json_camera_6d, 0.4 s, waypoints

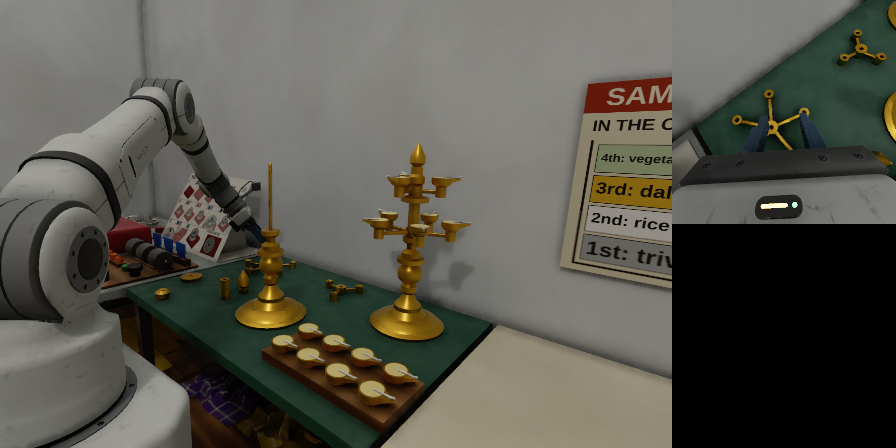R -211 51 1085, 60 74 29, 22 19 -96, 44. Camera 369, 3 -98 -20
{"arm": {"position": [-0.211, 0.051, 1.085], "rotation": [0.767, -0.640, 0.052, 0.223, 0.190, -0.956], "gripper": 0.044}}

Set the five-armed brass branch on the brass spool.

{"arm": {"position": [-0.208, 0.058, 1.118], "rotation": [0.764, -0.644, 0.047, 0.224, 0.196, -0.955], "gripper": 0.044}}
